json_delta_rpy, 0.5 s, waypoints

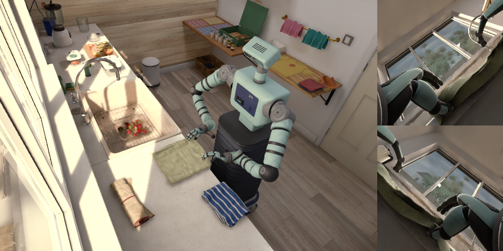R 377 -97 932, 85 22 -49, 47 12 87, 44, tips 13 12 105, 18 66 105, 4 69 105. L 379 86 931, 84 -24 -48, -46 13 -88, 45, tips 13 -11 105, 17 -68 105, 4 -69 105. Base. Camera 998 826 2063, -40 -62 -67, -86 50 6

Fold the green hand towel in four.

{"right": {"position": {"x": 0.5, "y": 0.3, "z": -0.2}, "grip": 0.57, "thumb": {"thumb_x": -0.1, "thumb_y": -1.8, "thumb_z": 0.0}, "index": {"index_x": 0.0, "index_y": 1.7, "index_z": 0.0}, "middle": {"middle_x": 0.0, "middle_y": -1.0, "middle_z": 0.0}}, "left": {"position": {"x": 0.4, "y": -0.4, "z": -0.4}, "rotation": {"roll": 0.0, "pitch": 0.6, "yaw": 0.0}, "grip": 0.57, "thumb": {"thumb_x": 0.0, "thumb_y": 1.2, "thumb_z": 0.0}, "index": {"index_x": 1.0, "index_y": -0.6, "index_z": 0.0}, "middle": {"middle_x": 0.0, "middle_y": 0.4, "middle_z": 0.0}}}
